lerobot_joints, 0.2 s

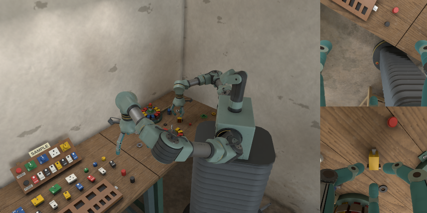R joints 62 80 -70 115 -130 103 108, 374 -442 82, 0 0 -100, 27 96 0, 37, tips 0 -27 147, 23 13 147, -23 14 146. L joints 127 42 -105 88 -107 126 -58, 490 261 380, 0 0 -100, 50 -86 0, 142, tips 0 82 147, 71 -41 147, -71 -41 147. Torso joints 377. Base. Camera 144 1078 1159, 20 -81 -55, -97 -23 -2
{"right_j1.pos": 62.1, "right_j2.pos": 80.1, "right_j3.pos": -70.0, "right_j4.pos": 114.9, "right_j5.pos": -129.7, "right_j6.pos": 102.9, "right_j7.pos": 108.0, "right_grip.pos": 26, "right_thumb_x.pos": 0.0, "right_thumb_y.pos": -26.6, "right_thumb_z.pos": 147.0, "right_index_x.pos": 23.1, "right_index_y.pos": 13.1, "right_index_z.pos": 146.7, "right_middle_x.pos": -23.3, "right_middle_y.pos": 13.7, "right_middle_z.pos": 146.2, "left_j1.pos": 127.1, "left_j2.pos": 41.7, "left_j3.pos": -104.8, "left_j4.pos": 88.5, "left_j5.pos": -107.4, "left_j6.pos": 126.1, "left_j7.pos": -58.5, "left_grip.pos": 100, "left_thumb_x.pos": 0.0, "left_thumb_y.pos": 82.0, "left_thumb_z.pos": 146.6, "left_index_x.pos": 71.1, "left_index_y.pos": -41.0, "left_index_z.pos": 146.5, "left_middle_x.pos": -71.1, "left_middle_y.pos": -41.0, "left_middle_z.pos": 146.5, "t1.pos": 377.0, "forward.pos": 0.0, "left.pos": 0.0, "turn_left.pos": 0.0}

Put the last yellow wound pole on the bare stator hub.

{"right_j1.pos": 61.7, "right_j2.pos": 80.1, "right_j3.pos": -70.0, "right_j4.pos": 114.6, "right_j5.pos": -129.4, "right_j6.pos": 102.1, "right_j7.pos": 108.2, "right_grip.pos": 27, "right_thumb_x.pos": 0.0, "right_thumb_y.pos": -26.6, "right_thumb_z.pos": 147.0, "right_index_x.pos": 22.6, "right_index_y.pos": 13.1, "right_index_z.pos": 146.0, "right_middle_x.pos": -23.3, "right_middle_y.pos": 13.8, "right_middle_z.pos": 146.2, "left_j1.pos": 127.1, "left_j2.pos": 41.8, "left_j3.pos": -104.8, "left_j4.pos": 88.5, "left_j5.pos": -107.4, "left_j6.pos": 126.1, "left_j7.pos": -58.4, "left_grip.pos": 100, "left_thumb_x.pos": 0.0, "left_thumb_y.pos": 82.0, "left_thumb_z.pos": 146.6, "left_index_x.pos": 71.1, "left_index_y.pos": -41.0, "left_index_z.pos": 146.5, "left_middle_x.pos": -71.1, "left_middle_y.pos": -41.0, "left_middle_z.pos": 146.5, "t1.pos": 377.0, "forward.pos": 0.0, "left.pos": 0.1, "turn_left.pos": 0.0}
